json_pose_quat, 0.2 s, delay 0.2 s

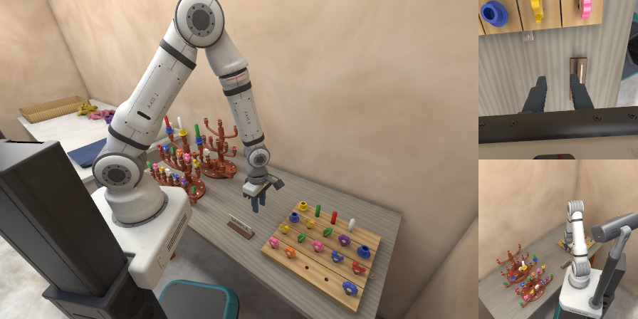R 218 -346 106, 1 -1 -100, -88 48 -1, 32. Base. Camera -350 -426 667, 82 20 -53, 19 -98 -8
{"arm": {"position": [0.218, -0.346, 0.106], "rotation": [0.002, -0.509, 0.861, -0.004], "gripper": 0.032}, "base": [0.000, 0.000, 0.000]}

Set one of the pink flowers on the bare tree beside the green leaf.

{"arm": {"position": [0.142, -0.396, 0.090], "rotation": [-0.001, -0.509, 0.861, -0.005]}}
